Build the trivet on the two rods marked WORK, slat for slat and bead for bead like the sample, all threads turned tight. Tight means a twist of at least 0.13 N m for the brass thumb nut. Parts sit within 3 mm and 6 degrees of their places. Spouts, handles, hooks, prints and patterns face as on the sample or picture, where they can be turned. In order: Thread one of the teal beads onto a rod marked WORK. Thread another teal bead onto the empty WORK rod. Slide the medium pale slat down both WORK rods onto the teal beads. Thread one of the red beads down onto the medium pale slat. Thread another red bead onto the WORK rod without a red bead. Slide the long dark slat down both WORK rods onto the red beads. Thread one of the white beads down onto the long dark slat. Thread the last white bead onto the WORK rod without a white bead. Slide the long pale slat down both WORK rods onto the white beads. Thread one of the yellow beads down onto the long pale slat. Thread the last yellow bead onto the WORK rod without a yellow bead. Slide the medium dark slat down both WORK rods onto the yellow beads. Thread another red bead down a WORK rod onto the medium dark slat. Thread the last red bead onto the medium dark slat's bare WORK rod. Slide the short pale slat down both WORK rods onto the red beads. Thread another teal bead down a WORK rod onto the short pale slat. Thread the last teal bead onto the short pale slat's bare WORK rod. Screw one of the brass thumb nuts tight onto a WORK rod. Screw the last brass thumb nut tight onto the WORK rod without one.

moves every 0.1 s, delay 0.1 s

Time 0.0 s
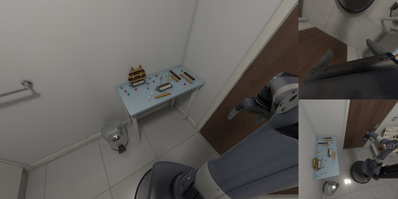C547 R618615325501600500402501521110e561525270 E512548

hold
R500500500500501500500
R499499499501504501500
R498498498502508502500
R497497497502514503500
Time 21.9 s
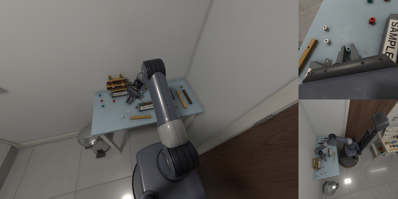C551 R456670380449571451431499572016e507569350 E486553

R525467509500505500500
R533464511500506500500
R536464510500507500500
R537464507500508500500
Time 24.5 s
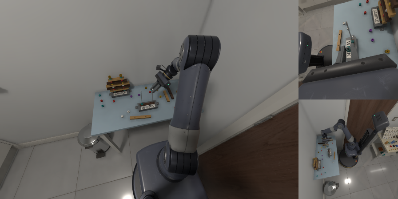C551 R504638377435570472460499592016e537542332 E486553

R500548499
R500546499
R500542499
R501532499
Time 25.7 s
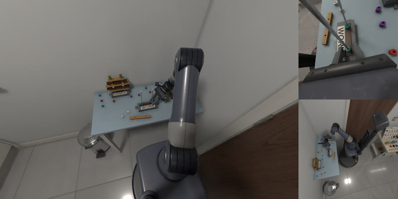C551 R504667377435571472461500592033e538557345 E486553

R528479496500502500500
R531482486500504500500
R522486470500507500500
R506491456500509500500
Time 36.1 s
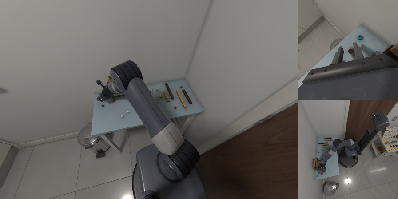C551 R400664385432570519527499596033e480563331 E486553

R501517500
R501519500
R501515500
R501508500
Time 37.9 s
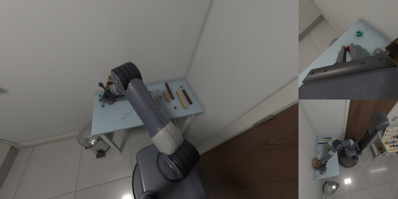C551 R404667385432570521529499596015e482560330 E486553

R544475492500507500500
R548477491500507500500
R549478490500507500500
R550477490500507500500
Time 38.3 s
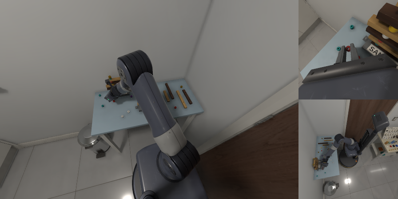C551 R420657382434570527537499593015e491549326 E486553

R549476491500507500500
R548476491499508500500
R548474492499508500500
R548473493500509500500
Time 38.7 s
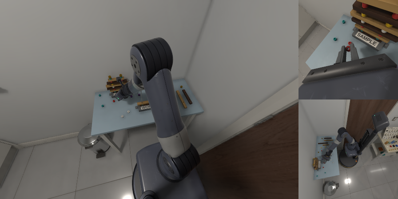C551 R441647378437570534547500588015e504537318 E486553

R547473494500509499500
R546471494500509499500
R546470495500510500500
R544470496500510500500
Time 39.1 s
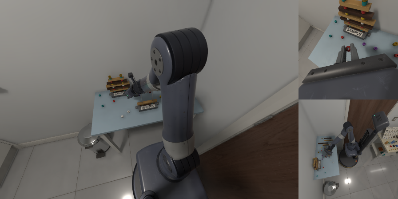C551 R464633375443570543560499580015e520525300 E486553

R543472497500510500500
R538478497499509499500
R529490498499507499500
R518501499500505500500
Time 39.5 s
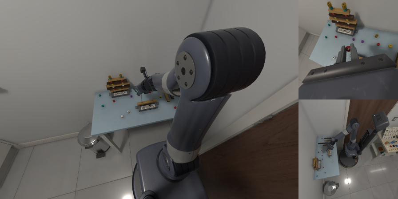C551 R482623374450570550571500571015e527522287 E486553

R509504501
hold
hold
hold
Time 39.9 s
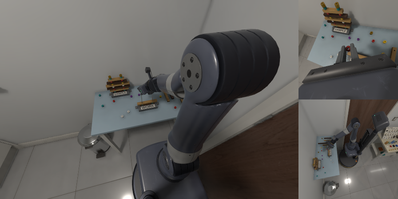C551 R485624374451570552573500569015e527522287 E486553

hold
hold
hold
R500500500
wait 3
R501503500
R501508500
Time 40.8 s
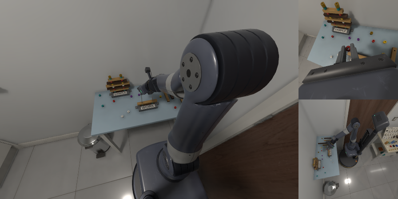C551 R485625374451570552573500569015e527522288 E486553

R501514500
R500519500
R500527500
R500536499
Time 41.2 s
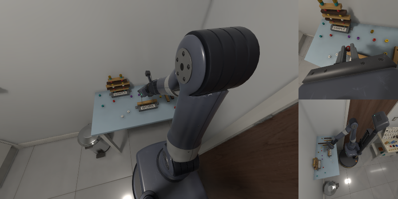C551 R485633374451570552573500569015e525524296 E486553

R501541500
R501541500
R501539500
R501535500
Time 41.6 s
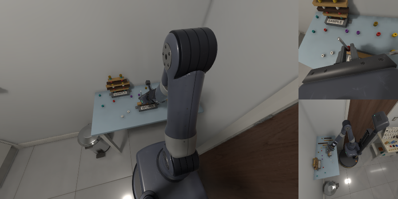C551 R485649374451570552573500569015e522529310 E486553

R501526500
R501516500501500500518
R500507499
R500502499
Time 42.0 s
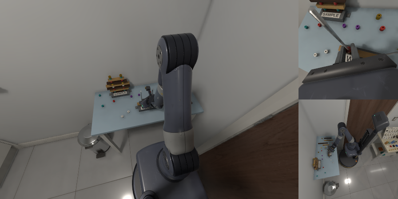C551 R485660374451570552573500569028e519537324 E486553

hold
hold
hold
R506490494
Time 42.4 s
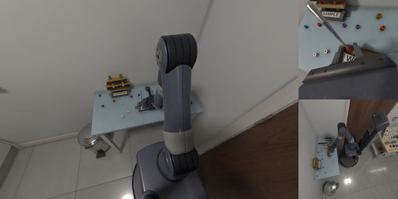C551 R485660374451570552573500569033e519537324 E486553

R511479488500499500500
R512469487500498500500
R509463490501496501500
R505455495502494502500
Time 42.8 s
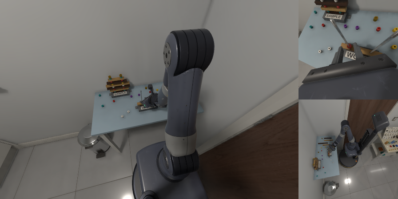C551 R489647369449569551570499571033e525528309 E486553

R501449501502493503500
R500446506502492503500
R501449509501492502500
R504452517501493501500
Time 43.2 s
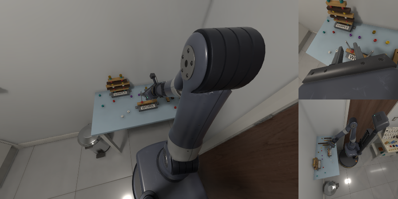C551 R490625372441566547562499578033e529522290 E486553

R508459526500495500500
R512476537498497498500
R514494544497499497500
R513514544498499497500
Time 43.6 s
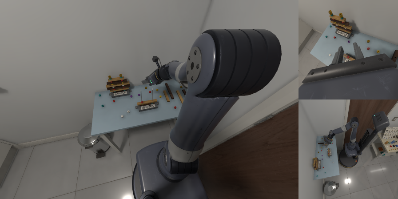C551 R494613387440568543558500582033e530523294 E486553

R512530538499498497500
R509540530499497498500
R507545525500496499500
R505548520500495500500
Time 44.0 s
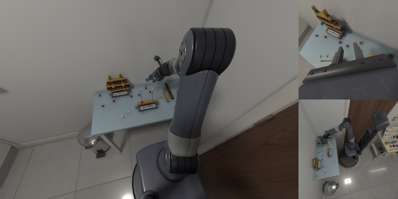C551 R498629401441571538554499584033e532532316 E486553

R504550517500494500500
R504549515501495500500
R503546513501495500500
R503540510501496500500
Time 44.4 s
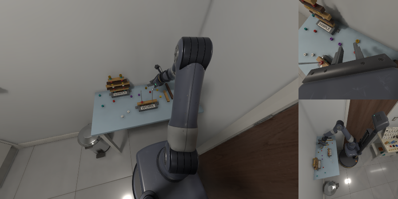C551 R499649408438571534547499588033e533542331 E486553

R502533507500497500500
R501526504
R501520502500499500500
R501510500
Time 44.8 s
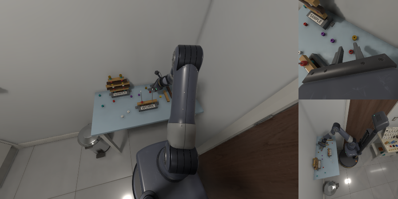C551 R500664411436571531543499590033e535554343 E486553

hold
R500499499
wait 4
R500499498
hold
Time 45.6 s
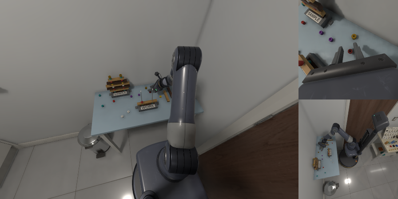C551 R500665411436571531543499590033e535555344 E486553

hold
hold
R501508500
R501517500
R500520500
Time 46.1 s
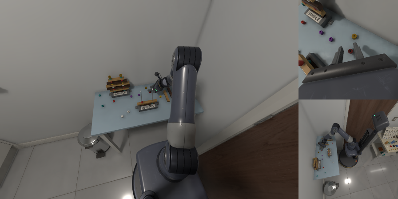C551 R500667411436571531543499590033e535557346 E486553

R500516499
R500510499
R501502499501500500500
hold
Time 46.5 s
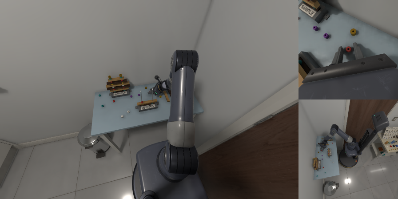C551 R500673411436571531543499590033e535560348 E486553

R500499499500500500466
hold
hold
hold
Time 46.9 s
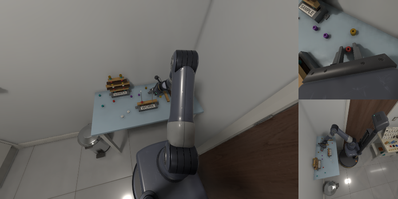C551 R500673411436571531543499590020e535560348 E486553

hold
hold
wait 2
R501486499
R501472499
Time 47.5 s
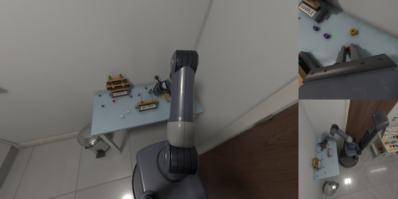C551 R500673411436571531543499590015e535560348 E486553

R501461498
R500454495
R501449489
R502451481500501500500
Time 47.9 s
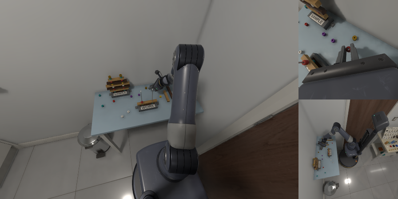C551 R500654409437571531543499590015e535546336 E486553

R503453474
R503455468
R504460464
R505463461
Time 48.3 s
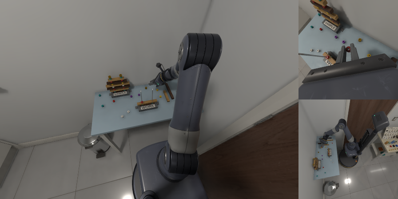C551 R501637399437571532545499590015e534535322 E486553

R505469460
R504476464
R503489472
R502501482
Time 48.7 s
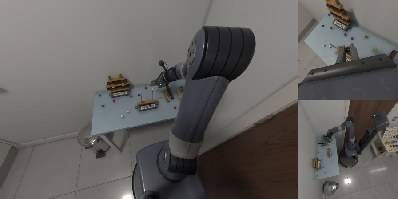C551 R503623383437571532545499590015e534525302 E486553

R501504492
hold
R500500499500501500500
hold
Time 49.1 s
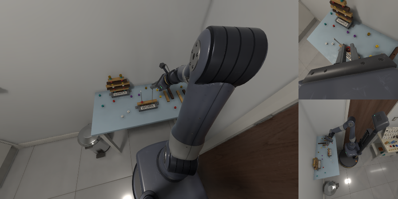C551 R504624378437571532544499590015e534524299 E486553

hold
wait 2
R501500501
hold
hold
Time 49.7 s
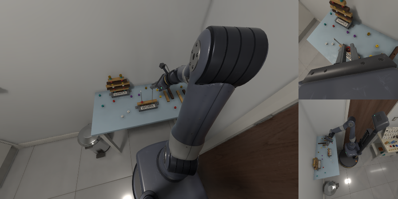C551 R504624378437571533545499589015e534524299 E486553

R500500500
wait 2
R500504499
R500509499
R500513500
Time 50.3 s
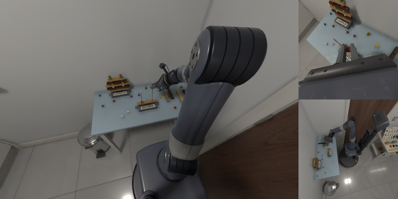C551 R504625378437571533545499589015e534524299 E486553

R501518500
R501527499
R500536499
R500541500
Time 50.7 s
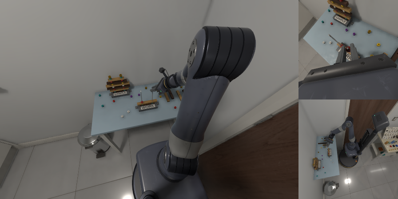C551 R504633378437571533545499589015e535527306 E486553

R500542500
R501540500
R501535499
R501527499
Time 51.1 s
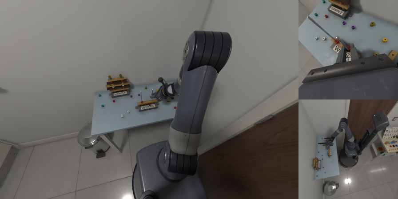C551 R504651378437571532545499589015e537535321 E486553

R500517500500500500518
R500508500
hold
hold
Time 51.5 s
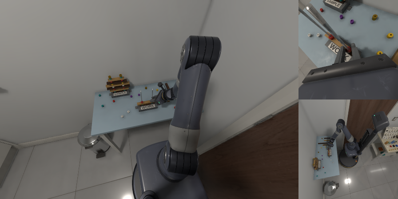C551 R504660378437571532545499589026e538540329 E486553

hold
hold
R510490496
R520483493500502500500
